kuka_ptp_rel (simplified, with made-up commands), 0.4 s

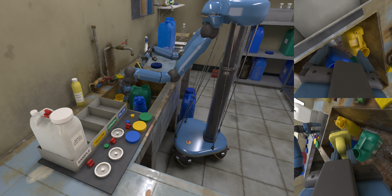R joints -6 26 83 50 -85 -13, 625 16 464, 21 79 -58, 52 -59 -62, 24. L joints 29 31 77 10 -90 20, 622 469 398, 34 -2 -94, 69 -68 26, 94. Torso joints 706. Base. Camera 124 1403 1039, 26 -80 -53, -95 -30 -1

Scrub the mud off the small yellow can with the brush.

R: PTP_REL {A1 0.02, A2 -0.05, A3 0.11, A4 0.02, A5 -0.04, A6 0.02}
R: GRIP(14.5)
L: PTP_REL {A1 0.00, A2 -0.06, A3 0.15, A4 0.00, A5 -0.07, A6 0.02}
SET_base({forward 2.1, left 28.8, turn_left -9.01})
